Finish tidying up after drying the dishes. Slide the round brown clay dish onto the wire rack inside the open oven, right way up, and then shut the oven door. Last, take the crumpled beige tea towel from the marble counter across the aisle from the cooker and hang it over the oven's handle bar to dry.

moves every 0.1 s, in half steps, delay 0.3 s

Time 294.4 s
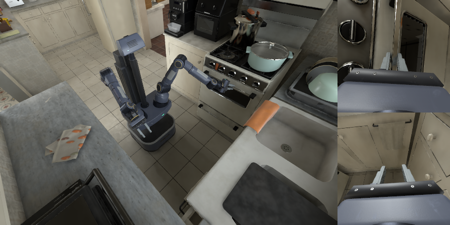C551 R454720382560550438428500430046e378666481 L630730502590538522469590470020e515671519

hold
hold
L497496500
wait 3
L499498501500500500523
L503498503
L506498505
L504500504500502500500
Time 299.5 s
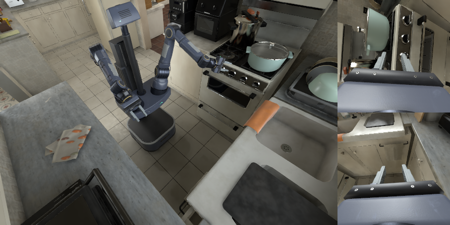C551 R454672382560550438428500431046e379620483 L606671497590538521469590470043e501618534

R499494501 Le501492499
hold
hold
hold
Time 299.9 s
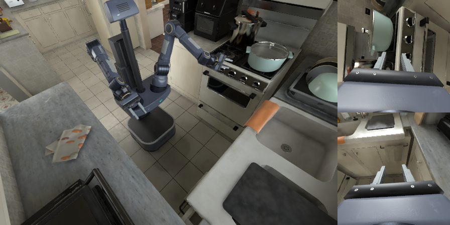C551 R454669383560550438428500430046e378614481 L606667497590538521469590470043e502612533

hold
E497499
L499498501 E481493
E454482
E421469
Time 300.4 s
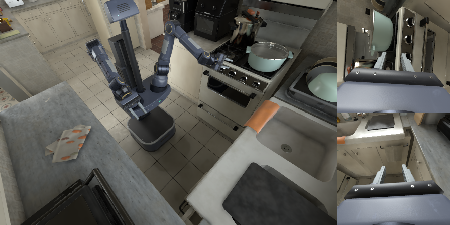C551 R454669383560550438428500430046e378614481 L606667497590538521469590470043e502612533

E390457
E367448
E353443
E349441
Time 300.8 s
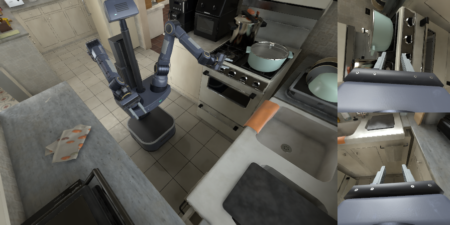C551 R454669383560550438428500430046e378614481 L606667497590538521469590470043e502612534

R498498500 E356444
E374451
E401461
E436475
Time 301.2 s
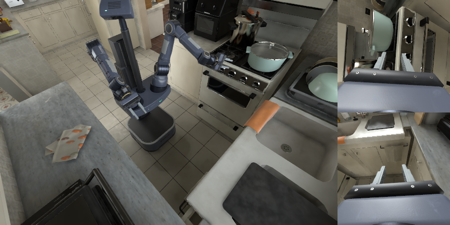C551 R454668382560550438428500430046e378614481 L606667497590538521469590470043e502612534

hold
hold
hold
hold
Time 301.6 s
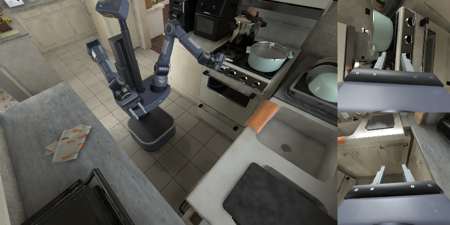C551 R454668382560550438428500430046e378614481 L606667497590538521469590470043e502612534

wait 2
R495498499
R470496488500506500500
R441496474500512500500
R415494462501516502500
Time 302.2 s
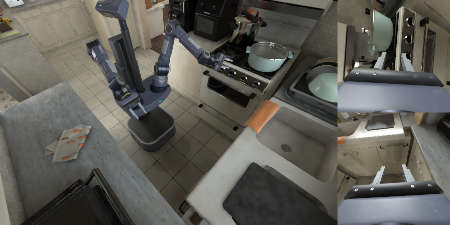C551 R454668382560550438428500430046e378614481 L606667497590538521469590470043e502612534

R401492454503518501500
R394492451503520501500
R392494450501520502500
R392496454501520502500
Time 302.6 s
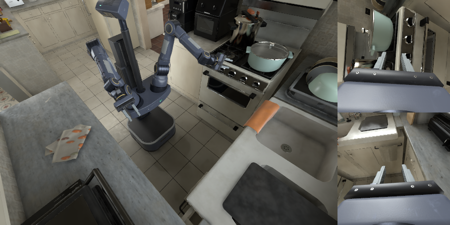C551 R437667375553551432421500439046e378615484 L606667497590538521469590470043e502612534

R393498456501520502500
R392500459501520502500
R390504463503520501500
R385508466503520501500e493496476
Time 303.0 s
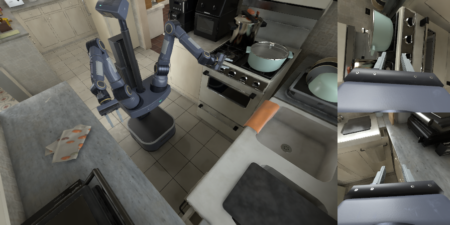C551 R417666366544552427414500449046e378614482 L606667497590538521469590470043e502612534

R387514469503520501500e489498474
R387518474501520502500
R389520477502518503500
R387522481503518501500
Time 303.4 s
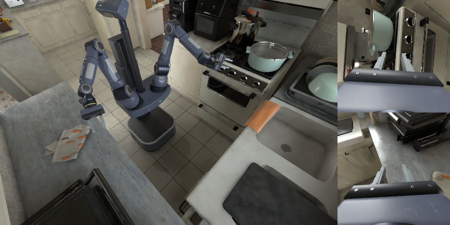C551 R393668357533553422408501462046e377614477 L606667497590538521469590470043e502612534

R388524483503518501500
R390526483501516502500
R391526485501516502500
R390526486503518501500
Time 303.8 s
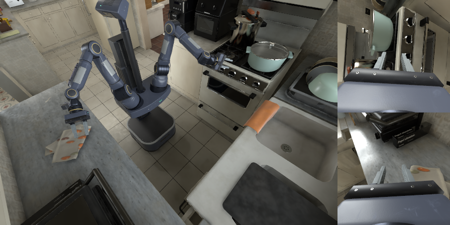C551 R369673352522555419403501474046e375613469 L606667497590538521469590470043e502612534

R391526485503518501500
R407524488503514501500
R428516491501512502500
R456506496
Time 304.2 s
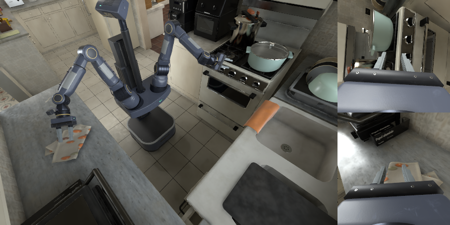C551 R345678349512557418401501486046e375613455 L606667497590538521469590470043e502612534

hold
hold
R499500503
hold
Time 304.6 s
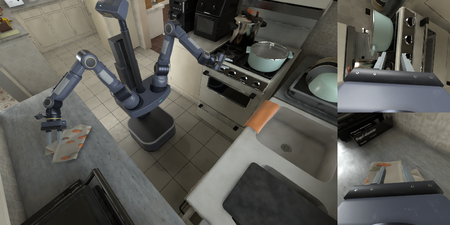C551 R333681347506557418400500493046e380613443 L606667497590538521469590470043e502612534

hold
R500512484
R499524463500498500500e551522386
R498534445501494502500
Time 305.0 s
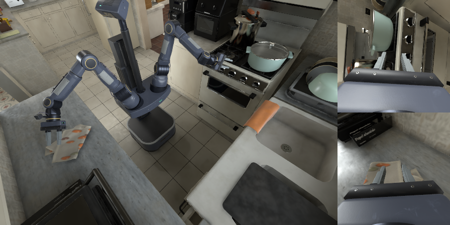C551 R332682347506557418400500493046e380613443 L606667497590538521469590470043e502612534

R495540445
R498542453499496498500
R499536466
R499530479
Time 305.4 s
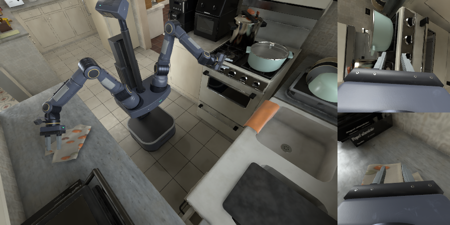C551 R332689337508558419400500490046e389620419 L606667497590538521469590470043e502612534

R501526490
R499514498
R501504502
hold
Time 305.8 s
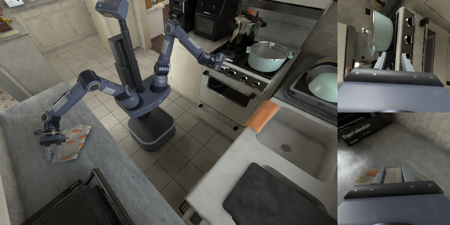C551 R332695331509557419401501489046e388626410 L606667497590538521469590470043e502612534

hold
R499502503
R499502503500500500490
R499502503500500500490
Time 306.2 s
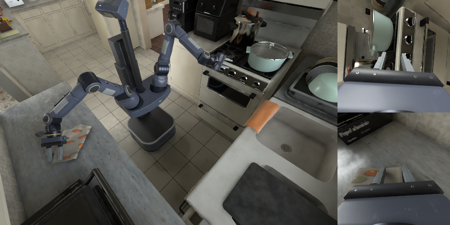C551 R332697331509557419401500489046e388626410 L606667497590538521469590470043e502612534

R498502501501500502490
hold
R499502503500500500490
R499502503500500500490
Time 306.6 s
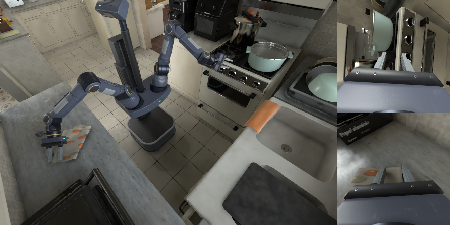C551 R332697331509557418401500489040e388626410 L606667497590538521469590470043e502612534

R499502503502500499490
hold
R498502501
hold
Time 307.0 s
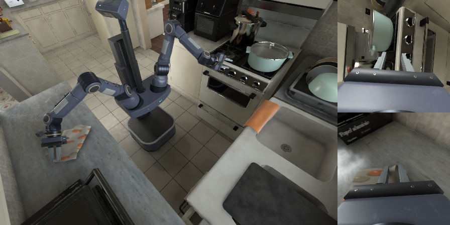C551 R332697331509557418401500489021e388626410 L606667497590538521469590470043e502612534

R498502501501500502490
R498502501501500502490
R499502503500500500495
R499502503500500500495
hold
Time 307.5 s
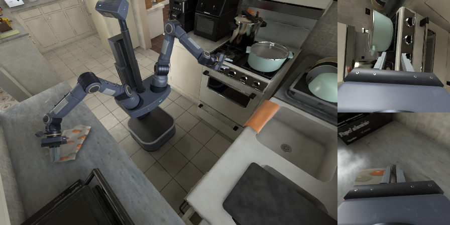C551 R332697331509557419401500489011e388626410 L606667497590538521469590470043e502612534

hold
hold
hold
hold
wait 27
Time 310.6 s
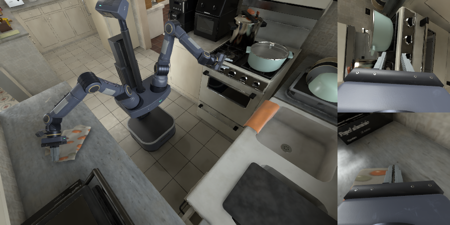C551 R332697331509557418401500489005e388626410 L606667497590538521469590470043e502612534

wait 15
R500502500
hold
hold
R506472506
R511440510
R514410512e510458564
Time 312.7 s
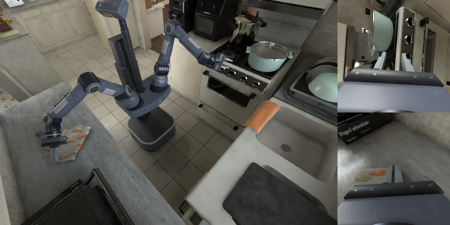C551 R332697331509557419401500489005e388626409 L606667497590538521469590470043e502612534

R517402513e504458574
R518408515e492460581
R517420518e469466597
R517432518501498497500e432478617
